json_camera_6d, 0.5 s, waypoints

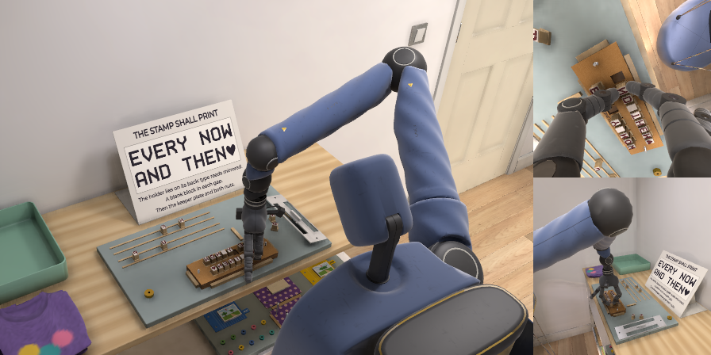R -44 208 1803, -7 78 62, 7 62 -78, 64, tips 0 -16 177, 15 15 178, -15 126 155. Base. Camera 1310, 6 -80 -60
{"arm": {"position": [-0.044, 0.208, 1.803], "rotation": [0.995, 0.014, 0.101, 0.070, 0.622, -0.780], "gripper": 0.064, "thumb": [0.000, -0.016, 0.177], "index": [0.015, 0.015, 0.178], "middle": [-0.015, 0.126, 0.155]}, "base": [0.000, 0.000, 0.000]}

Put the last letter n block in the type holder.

{"arm": {"position": [-0.045, 0.207, 1.803], "rotation": [0.995, 0.013, 0.101, 0.071, 0.621, -0.781], "gripper": 0.074, "thumb": [0.000, -0.023, 0.177], "index": [0.015, 0.023, 0.177], "middle": [-0.015, 0.126, 0.156]}, "base": [0.000, 0.000, 0.000]}
